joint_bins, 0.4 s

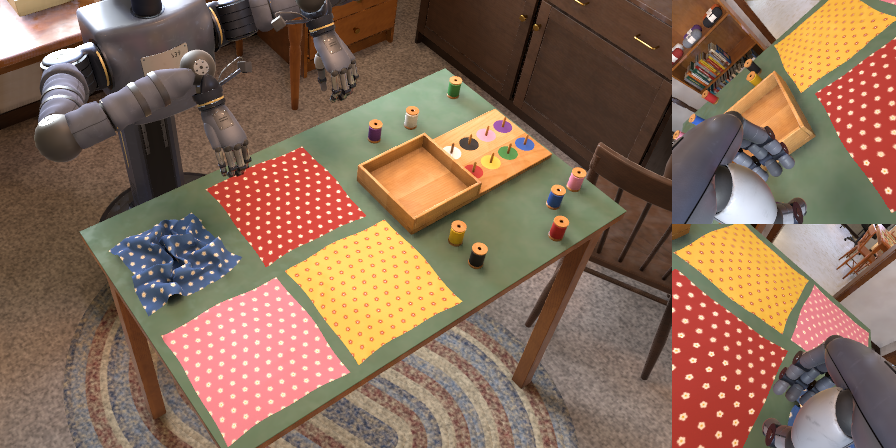R joints 106 25 -79 110 -108 98 -98, 494 -27 142, 0 0 -100, 100 0 0, 25, tips 16 28 123, 21 66 125, 4 68 125, -12 70 122, -27 72 109. L joints 120 68 -83 125 88 -92 57, 442 261 179, 0 0 -100, -100 0 0, 29, tips 15 -25 124, 21 -69 126, 4 -69 125, -12 -70 122, -28 -72 109. Torso joints 519. Base. Camera 1565 -580 1310, -52 41 -75, 58 81 4

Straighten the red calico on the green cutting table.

121 134 123 158 123 131 152 79 128 128 128 128 128 128 128 128 128 128 128 128 128 128 128 113 114 121 148 109 137 162 78 128 128 128 128 128 128 128 128 128 128 128 128 128 128 128 128 128 128 128
